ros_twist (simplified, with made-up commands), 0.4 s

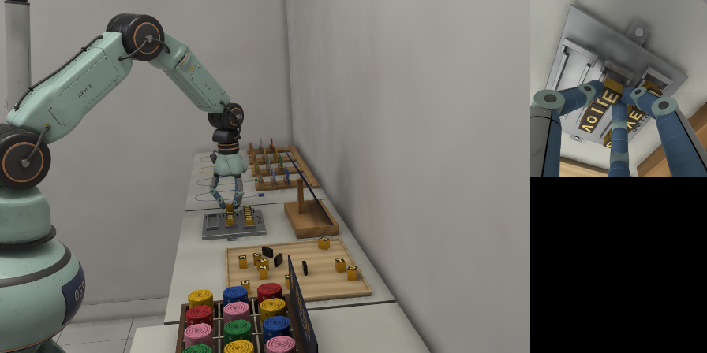R 410 382 855, 0 3 -100, 100 -1 0, 14, tips 0 -27 148, 7 6 147, -7 6 147. Base. Camera 404 -1138 1326, 6 96 -25, 99 -8 -6

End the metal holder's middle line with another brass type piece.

twist: {linear: {x: -0.001, y: 0.000, z: -0.036}, angular: {x: 0.00, y: 0.00, z: 0.00}}
gripper: {position: 0.000}
thumb: {thumb_x: 0.000, thumb_y: 0.000, thumb_z: 0.000}
index: {index_x: 0.000, index_y: 0.000, index_z: 0.000}
middle: {middle_x: 0.000, middle_y: 0.000, middle_z: 0.000}
cmd_vel: {linear: {x: 0.000, y: 0.000}, angular: {z: 0.000}}
